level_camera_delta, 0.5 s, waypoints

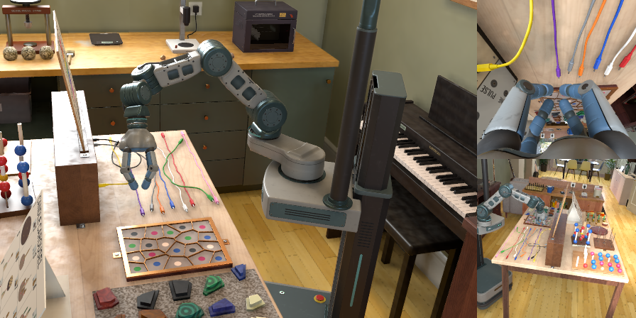R -231 834 1440, 11 86 -50, 82 -36 -44, 23, tips 0 -21 158, 21 0 158, 0 20 157, -21 0 157. Base. Camera 925, 3 45 89, 100 -7 0

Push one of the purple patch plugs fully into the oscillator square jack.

R507515487501491501501i500500500m500500500r500500500 B500500500
